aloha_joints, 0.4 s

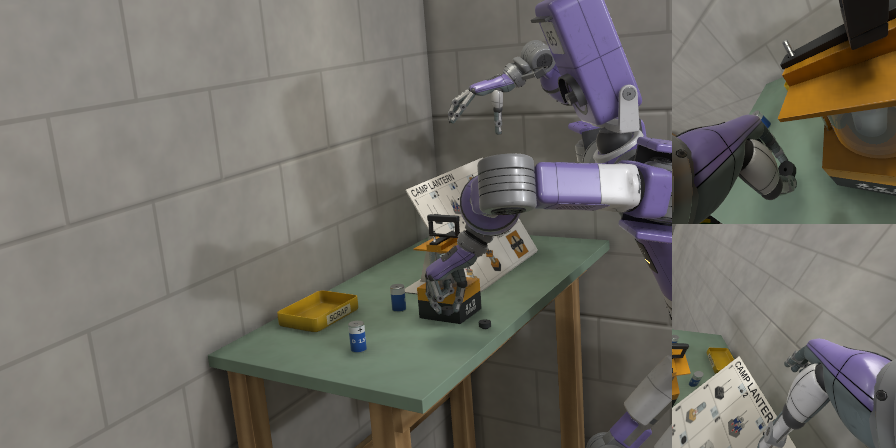R joints 112 117 -31 128 -72 73 -158, 321 -382 391, 34 0 -94, 94 0 34, 96, tips 15 -12 123, 21 106 124, 4 106 125, -13 107 122. L joints 133 22 -115 123 53 -77 112, 460 5 60, 0 0 -100, -100 -3 1, 10, tips 15 -29 124, 15 -63 125, 7 -44 62, -10 -42 56. Torso joints 389. Base. Camera 592 1596 643, 5 -97 -23, -99 -3 -11
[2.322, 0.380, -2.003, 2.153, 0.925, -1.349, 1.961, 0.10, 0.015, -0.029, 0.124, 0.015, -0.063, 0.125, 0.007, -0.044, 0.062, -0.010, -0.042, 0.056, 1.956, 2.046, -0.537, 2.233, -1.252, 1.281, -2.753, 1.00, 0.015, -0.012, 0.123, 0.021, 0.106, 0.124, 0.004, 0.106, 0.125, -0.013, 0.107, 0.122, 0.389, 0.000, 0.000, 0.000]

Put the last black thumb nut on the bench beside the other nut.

[2.221, 0.355, -2.062, 2.113, 0.802, -1.333, 2.010, 0.00, 0.017, -0.047, 0.118, 0.018, -0.046, 0.119, 0.007, -0.045, 0.062, -0.011, -0.043, 0.056, 1.959, 2.049, -0.548, 2.239, -1.254, 1.274, -2.754, 1.00, 0.015, -0.012, 0.123, 0.021, 0.106, 0.124, 0.004, 0.106, 0.125, -0.013, 0.107, 0.122, 0.391, 0.000, 0.000, 0.000]
